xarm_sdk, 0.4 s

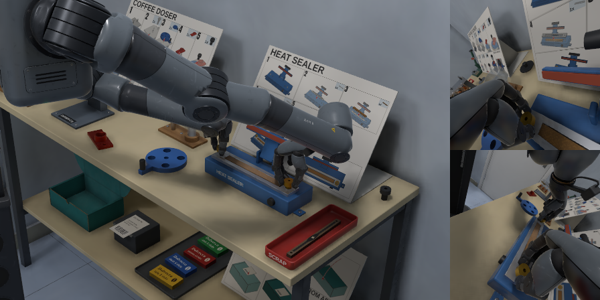R 592 -116 78, 1 -1 -100, -40 92 -1, 16, tips 17 29 123, 25 63 125, 6 61 123, -13 42 57. L 505 100 76, 1 -1 -100, -19 -98 1, 15, tips 16 -30 123, 25 -65 125, 6 -59 123, -14 -43 56. Base. Camera -170 -1378 1001, 37 79 -50, 91 -41 2
right.set_servo_cartesian([592.1, -116.1, 77.6, -179.4, 0.4, -156.6])
right.set_gripper_position(146)
right.move_thumb(16.6, 28.7, 123.0)
right.move_index(24.9, 62.6, 124.7)
right.move_middle(5.6, 60.7, 123.3)
right.move_ring(-13.5, 42.1, 56.5)
left.set_servo_cartesian([505.3, 99.7, 75.9, 179.6, -0.6, -11.2])
left.set_gripper_position(133)
left.move_thumb(16.3, -30.4, 123.1)
left.move_index(25.1, -64.6, 124.7)
left.move_middle(5.6, -59.3, 122.7)
left.move_ring(-13.6, -43.4, 56.1)
base.move(0.0, 0.0, 0.0)

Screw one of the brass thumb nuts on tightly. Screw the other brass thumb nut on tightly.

right.set_servo_cartesian([588.1, -119.8, 70.3, -179.7, -1.0, -158.6])
right.set_gripper_position(14)
right.move_thumb(19.4, 47.5, 117.0)
right.move_index(23.9, 51.6, 120.5)
right.move_middle(5.6, 54.0, 120.5)
right.move_ring(-13.4, 42.2, 56.4)
left.set_servo_cartesian([506.8, 100.0, 76.8, 179.6, -0.6, -12.7])
left.set_gripper_position(0)
left.move_thumb(20.2, -49.0, 117.0)
left.move_index(24.2, -52.7, 121.1)
left.move_middle(5.6, -54.2, 120.9)
left.move_ring(-13.4, -43.4, 56.1)
